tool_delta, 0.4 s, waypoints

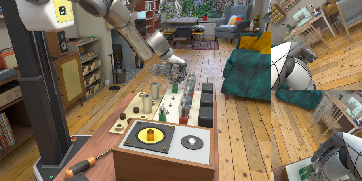R 180 371 946, 0 100 0, 94 0 34, 23, tips 15 28 135, 26 67 136, 6 67 135, -11 47 60. L 188 92 1268, 0 100 0, -100 0 9, 104, tips 9 10 133, 25 -112 135, 7 -113 135, -11 -113 131. Camera 488, -2 40 92, 100 5 0

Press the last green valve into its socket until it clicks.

R500497466t500501500i500506500m500505501r500497511 L500500500500500500500
